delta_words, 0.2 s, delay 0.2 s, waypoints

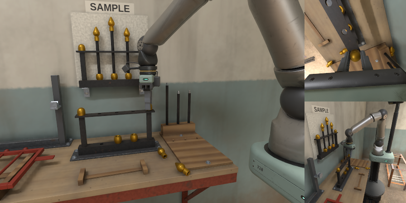R -17 148 659, 0 100 0, 13 0 99, 26. Base. Camera 312, 0 19 98, 100 1 0

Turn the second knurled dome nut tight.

R right 1 tipaway 0 open 9 B501500500
